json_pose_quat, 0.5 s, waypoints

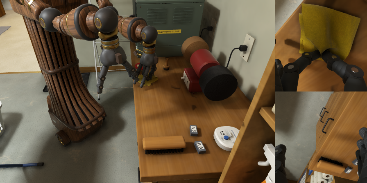R 752 -198 172, 8 3 -100, 25 97 5, 126, tips 0 -76 145, 23 74 146, 0 73 147, -23 75 147. L 681 88 28, 2 -1 -100, 3 100 -1, 0, tips 0 9 145, 23 -84 142, 0 -8 147, -23 -84 143. Camera 1242 -628 600, -54 60 -59, 75 66 -1
{"right": {"position": [0.752, -0.198, 0.172], "rotation": [0.040, 0.127, 0.991, 0.019], "gripper": 0.126, "thumb": [0.000, -0.076, 0.145], "index": [0.023, 0.074, 0.146], "middle": [0.000, 0.073, 0.147], "ring": [-0.023, 0.075, 0.147]}, "left": {"position": [0.681, 0.088, 0.028], "rotation": [0.009, 0.016, 1.000, -0.003], "gripper": 0.000, "thumb": [0.000, 0.009, 0.145], "index": [0.023, -0.084, 0.142], "middle": [0.000, -0.008, 0.147], "ring": [-0.023, -0.084, 0.143]}}

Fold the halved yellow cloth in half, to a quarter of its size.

{"right": {"position": [0.752, -0.198, 0.171], "thumb": [0.000, -0.075, 0.145], "middle": [0.000, 0.074, 0.147], "ring": [-0.023, 0.074, 0.146]}, "left": {"position": [0.680, 0.087, 0.027], "gripper": 0.027, "thumb": [0.000, 0.025, 0.145], "index": [0.023, -0.101, 0.130], "middle": [0.000, -0.023, 0.146], "ring": [-0.023, -0.100, 0.132]}}
